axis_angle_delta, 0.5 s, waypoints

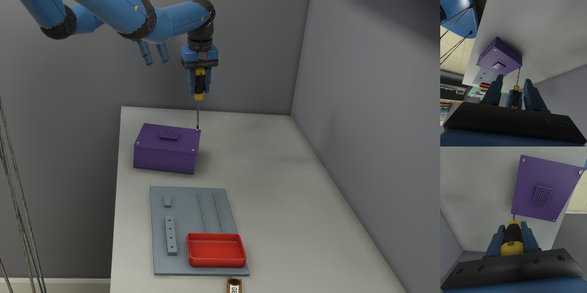R 636 146 213, 13 9 -99, -97 22 -11, 32. L 588 329 247, 11 -59 -80, 99 7 9, 44. Base. Camera -185 -1236 735, 51 76 -40, 85 -51 11

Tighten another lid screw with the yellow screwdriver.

right position: -0.4 0.5 -0.2; rotation: 0.13 0.09 -0.99 66.3; gripper: 0.0
left position: 0.0 0.0 0.0
base: 0.0 0.0 0.0
